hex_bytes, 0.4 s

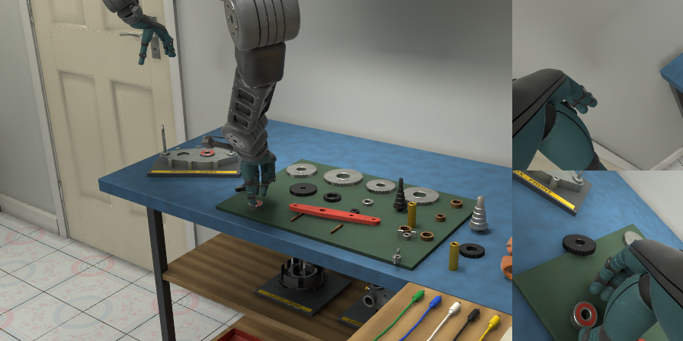R -30 631 1392, 0 100 -1, 26 1 97, 41, tips 15 19 124, 23 75 125, 6 75 125, -10 41 66. L -322 461 2059, 0 100 1, -70 1 -72, 96, tips 15 12 123, 21 -106 124, 4 -106 125, -13 -107 122. Base. Camera 1473, -2 38 92, 100 5 0

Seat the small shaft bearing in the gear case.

81D80B8B780080080089D8017DA80680681380780080F800800800800800800800800800800000800800800800800800800800800800800800800800800
